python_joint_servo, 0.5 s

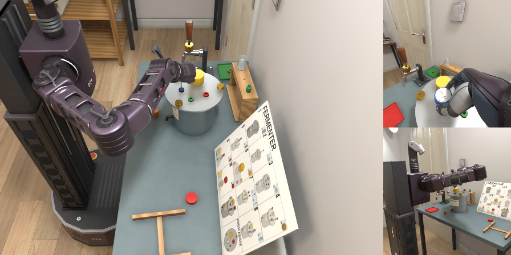R joints 106 51 -99 124 -98 40 -106, 438 -7 1002, -20 55 -81, 94 34 -1, 21, tips 12 16 104, 13 61 105, 5 38 53, -9 34 48, -18 34 44. Torso joints 584. Base. Camera 453 -858 1722, 2 65 -76, 100 -2 1
arm.servo_j([1.845, 0.888, -1.727, 2.171, -1.703, 0.705, -1.858])
arm.gripper.move(0.021)
arm.move_thumb(0.012, 0.016, 0.104)
arm.move_index(0.013, 0.061, 0.105)
arm.move_middle(0.005, 0.038, 0.053)
arm.move_ring(-0.009, 0.034, 0.048)
arm.move_little(-0.018, 0.034, 0.044)
torso.move(0.584)
base.move(0.000, 0.000, 0.000)

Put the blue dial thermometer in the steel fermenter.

arm.servo_j([1.747, 0.891, -1.757, 2.185, -1.853, 0.659, -1.807])
arm.gripper.move(0.006)
arm.move_thumb(0.013, 0.028, 0.102)
arm.move_index(0.014, 0.049, 0.102)
arm.move_ring(-0.009, 0.034, 0.047)
base.move(0.000, 0.000, 0.001)
